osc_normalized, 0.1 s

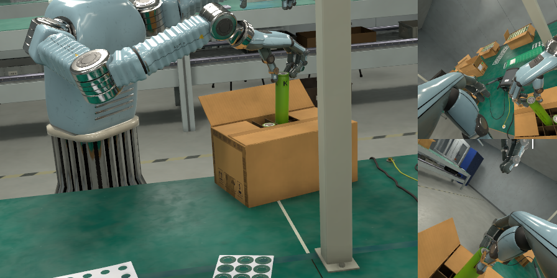R 590 106 269, -1 18 -98, 36 92 16, 26, tips 17 69 128, 25 111 127, 6 112 127, -11 106 123, -28 109 106. L 491 197 425, 0 0 -100, -100 0 0, 108, tips 16 -23 126, 25 -155 127, 6 -155 127, -11 -156 122, -28 -156 103. Camera 1467 -1260 631, -60 74 -30, 79 61 -7

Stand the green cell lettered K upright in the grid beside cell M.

[-0.019, -0.001, -0.034, -0.006, -0.027, 0.001, 0.79, 0.000, 0.000, 0.000, 0.000, 0.000, 0.000, 0.000, 0.000, 0.000, 0.000, 0.000, 0.000, 0.000, 0.000, 0.000, 0.000, 0.000, 0.000, 0.000, 0.000, 0.000, -1.00, 0.000, 0.000, 0.000, 0.000, 0.000, 0.000, 0.000, 0.000, 0.000, 0.000, 0.000, 0.000, 0.000, 0.000, 0.000]
